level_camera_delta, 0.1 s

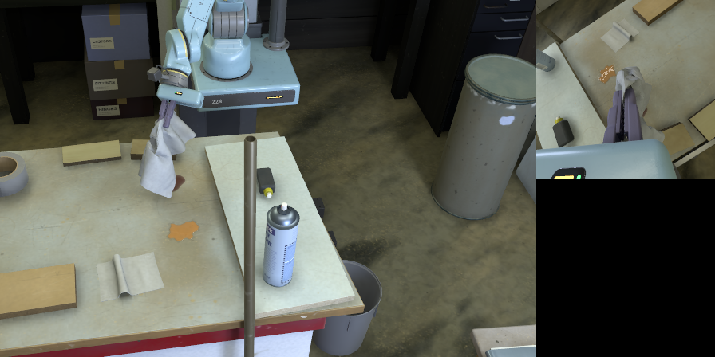R -195 965 1240, -19 61 -77, -97 -1 23, 2. Base. Camera 2034, 4 67 74, 100 -6 0

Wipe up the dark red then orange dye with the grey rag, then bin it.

R500500500500500500498
